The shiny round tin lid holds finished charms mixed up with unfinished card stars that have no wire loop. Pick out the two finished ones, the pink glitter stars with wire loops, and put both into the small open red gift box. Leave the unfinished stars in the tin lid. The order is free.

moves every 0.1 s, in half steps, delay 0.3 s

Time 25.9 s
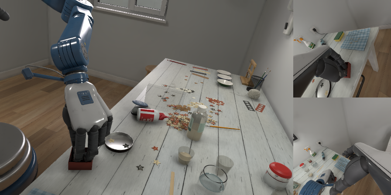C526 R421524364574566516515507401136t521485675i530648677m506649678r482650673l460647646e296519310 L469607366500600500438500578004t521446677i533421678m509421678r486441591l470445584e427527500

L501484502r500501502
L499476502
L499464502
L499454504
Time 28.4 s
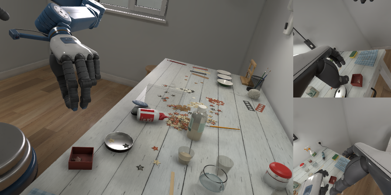C526 R421524364574566516515507401136t521485675i530648677m506649678r482650673l460647646e296519310 L460569378530587462445549568049t521468677i533398678m509398678r486443594l470445584e434532536

L478486527487500491500
L489496511495500495500
Le502498499
hold
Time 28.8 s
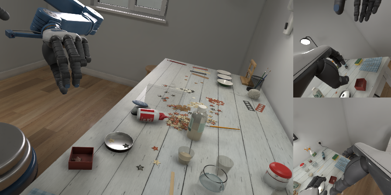C526 R421524364574566516515507401136t521485675i530648677m506649678r482650673l460647646e296519310 L453563386539578450452563561050t521469677i533398678m509398678r486443594l470445584e430541547

hold
hold
L499496504
hold
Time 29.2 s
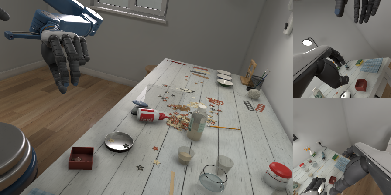C526 R421524364574566516515507401136t521485675i530648677m506649678r482650673l460647646e296519310 L453564386540576449452564560050t521469677i533398678m509398678r486443594l470445584e430543548

hold
hold
hold
hold
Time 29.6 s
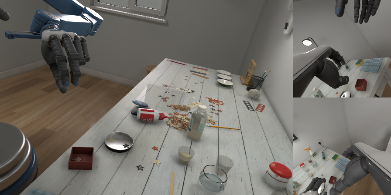C526 R421524364574566516515507401136t521485675i530648677m506649678r482650673l460647646e296519310 L453563387540576449452564560050t521469677i533398678m509398678r486443594l470445584e430542549

hold
hold
hold
hold
